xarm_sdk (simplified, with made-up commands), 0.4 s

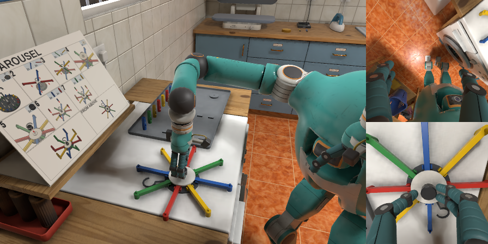R 511 -235 48, 0 -1 -100, 74 67 0, 35, tips 0 -27 145, 12 26 147, -12 25 147. L 346 136 206, 0 0 -100, 0 -100 0, 126, tips 0 75 145, 12 -74 147, -12 -74 147. Base. Camera 807 272 589, -43 -73 -54, -86 51 -1
right.set_servo_cartesian([510.8, -234.5, 47.9, -179.9, 0.4, 132.2])
right.set_gripper_position(235)
right.move_thumb(0.0, -26.6, 145.2)
right.move_index(11.5, 25.5, 146.8)
right.move_middle(-11.5, 25.0, 146.9)
left.set_servo_cartesian([346.0, 136.0, 206.1, 180.0, 0.0, 0.0])
left.set_gripper_position(850)
left.move_thumb(0.0, 75.1, 145.4)
left.move_index(11.5, -74.1, 146.5)
left.move_middle(-11.5, -74.1, 146.5)
base.move(0.0, 0.0, 0.0)

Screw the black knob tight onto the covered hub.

right.set_servo_cartesian([510.7, -231.3, 46.9, -179.9, 0.4, 122.3])
right.set_gripper_position(160)
right.move_thumb(0.0, -21.1, 145.4)
right.move_index(11.5, 18.8, 146.8)
right.move_middle(-11.5, 19.1, 146.9)
left.set_servo_cartesian([346.0, 136.0, 206.2, 180.0, 0.0, 0.0])
